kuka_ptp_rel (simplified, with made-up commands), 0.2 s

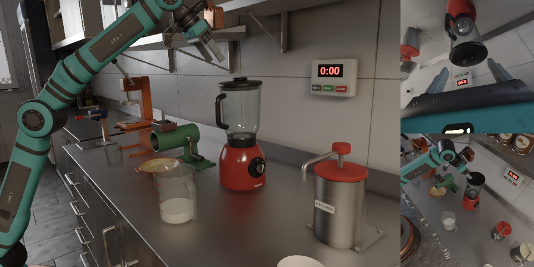R joints 35 22 36 11 89 -17, 765 -437 449, 56 -15 -82, 26 97 0, 90. Camera 185 -1214 451, 53 81 -25, 83 -56 -6

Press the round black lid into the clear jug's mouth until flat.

PTP_REL {A1 0.30, A2 -1.13, A3 1.21, A4 0.16, A5 0.00, A6 -0.26}
